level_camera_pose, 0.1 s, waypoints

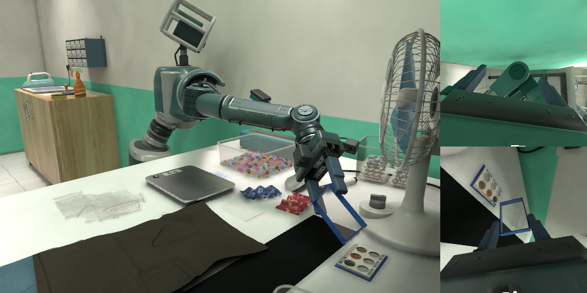R 196 250 532, 2 51 -86, 29 -83 -48, 59. L -207 688 1742, 93 18 -31, 4 -91 -41, 110. Base. Camera 1103, 0 27 96, 100 1 0
R549562383502551414529417452059 L448672685593518469504409459110 B500500500

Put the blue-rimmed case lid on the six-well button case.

R550566382516560422498421439049
